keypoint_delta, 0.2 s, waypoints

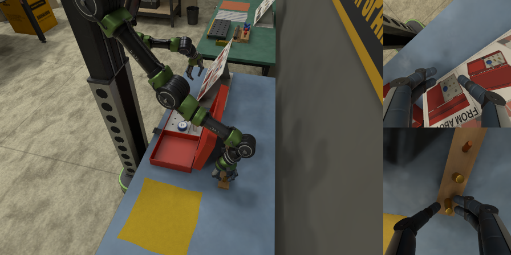R 147 904 518, 4 100 0, 99 -4 12, 24, tips 0 -21 145, 12 20 147, -12 20 147. L 22 829 1211, 0 100 0, 84 0 54, 40, tips 0 29 145, 12 -28 147, -12 -28 147. Base. Camera 947, 0 74 68, 100 0 0

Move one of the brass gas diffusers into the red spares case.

R500503500495500500504499501t500499500i500501500m500501500 L500500500504500503496500498t500500500i500500500m500500500 B500500500
